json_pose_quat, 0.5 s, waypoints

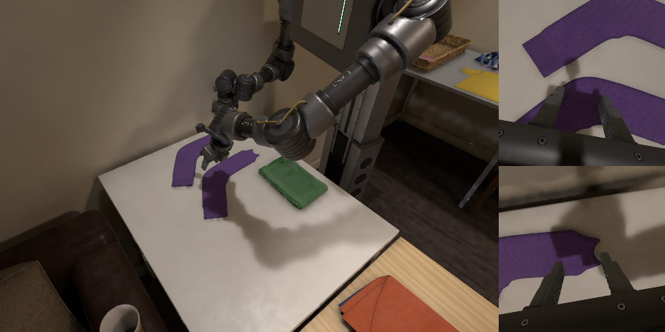R 340 -310 859, 8 -5 -100, -94 -32 -6, 52. L 487 -71 878, 21 -35 -91, -92 -40 -6, 50. Base. Camera 702 740 1627, -31 -67 -68, -91 42 0
{"right": {"position": [0.340, -0.310, 0.859], "rotation": [0.003, -0.813, 0.581, -0.044], "gripper": 0.052}, "left": {"position": [0.487, -0.071, 0.878], "rotation": [0.086, 0.814, -0.542, 0.189], "gripper": 0.050}, "base": [0.000, 0.000, 0.000]}

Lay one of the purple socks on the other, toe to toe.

{"right": {"position": [0.341, -0.310, 0.857], "rotation": [-0.012, -0.805, 0.593, -0.022]}, "left": {"position": [0.578, -0.087, 0.859], "rotation": [0.063, 0.929, -0.262, 0.254]}}
